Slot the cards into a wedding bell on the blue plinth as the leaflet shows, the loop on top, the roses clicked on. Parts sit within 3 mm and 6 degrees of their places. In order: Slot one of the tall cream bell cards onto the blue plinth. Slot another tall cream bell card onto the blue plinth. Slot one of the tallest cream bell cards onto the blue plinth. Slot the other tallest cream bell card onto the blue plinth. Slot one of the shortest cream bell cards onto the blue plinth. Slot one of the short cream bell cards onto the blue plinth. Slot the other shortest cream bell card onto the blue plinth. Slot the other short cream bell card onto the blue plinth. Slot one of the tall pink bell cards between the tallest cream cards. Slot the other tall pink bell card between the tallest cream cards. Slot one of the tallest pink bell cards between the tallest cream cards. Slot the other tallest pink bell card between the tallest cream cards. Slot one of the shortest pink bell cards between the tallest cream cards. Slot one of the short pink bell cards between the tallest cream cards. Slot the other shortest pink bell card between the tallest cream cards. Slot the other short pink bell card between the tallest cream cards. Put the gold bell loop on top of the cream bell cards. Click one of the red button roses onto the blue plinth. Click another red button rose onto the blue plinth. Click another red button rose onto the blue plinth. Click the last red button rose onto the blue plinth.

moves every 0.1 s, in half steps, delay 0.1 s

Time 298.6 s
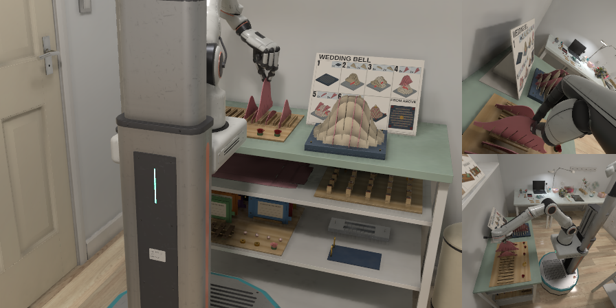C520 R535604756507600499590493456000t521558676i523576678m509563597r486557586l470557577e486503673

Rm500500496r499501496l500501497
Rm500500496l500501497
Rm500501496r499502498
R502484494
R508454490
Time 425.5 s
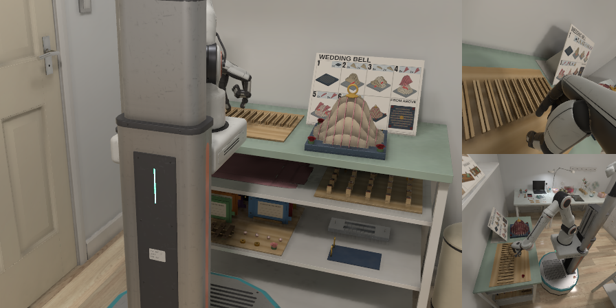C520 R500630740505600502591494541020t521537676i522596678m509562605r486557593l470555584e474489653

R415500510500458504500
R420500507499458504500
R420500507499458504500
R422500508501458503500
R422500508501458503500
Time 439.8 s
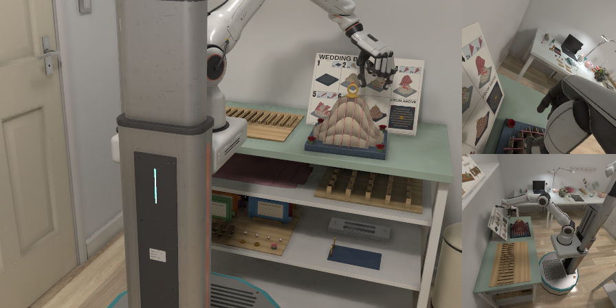C520 R631600714504600500584496445038t521526676i522607678m509562605r486557593l470556584e526509659

hold
hold
hold
hold
hold
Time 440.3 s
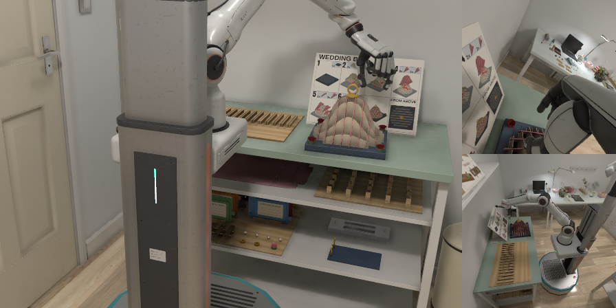C520 R631600714504600500584496445038t521526676i522607678m509562605r486557593l470556584e526509659

done
